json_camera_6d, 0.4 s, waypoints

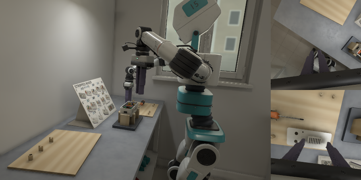R -59 96 1571, -6 98 19, -24 17 -96, 80. L 20 6 886, -7 98 20, -48 -20 85, 15. Base. Camera 486, 6 -98 -20
{"right": {"position": [-0.059, 0.096, 1.571], "rotation": [0.969, 0.101, -0.224, -0.239, 0.168, -0.956], "gripper": 0.080}, "left": {"position": [0.020, 0.006, 0.886], "rotation": [-0.876, 0.035, -0.480, -0.477, -0.204, 0.855], "gripper": 0.015}, "base": [0.000, 0.000, 0.000]}

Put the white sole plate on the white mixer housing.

{"right": {"position": [-0.060, 0.101, 1.579], "rotation": [0.969, 0.106, -0.224, -0.240, 0.173, -0.955], "gripper": 0.080}, "left": {"position": [0.020, 0.007, 0.886], "rotation": [-0.876, 0.035, -0.480, -0.477, -0.204, 0.855], "gripper": 0.015}, "base": [0.000, 0.000, 0.000]}
